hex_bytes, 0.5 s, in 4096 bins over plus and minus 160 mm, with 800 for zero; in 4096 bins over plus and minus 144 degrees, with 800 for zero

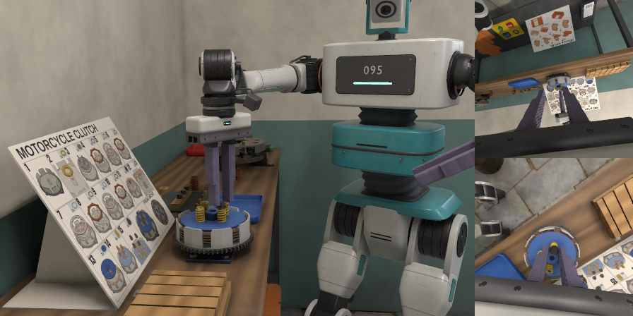R -37 255 860, 0 100 0, -75 0 -66, 24. L 331 198 784, -83 50 26, -30 0 -95, 40. Base. Camera 1196, 0 20 98, 100 2 0

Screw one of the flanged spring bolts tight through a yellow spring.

8027FD80C803802486D07800800800800800800AF7800800800
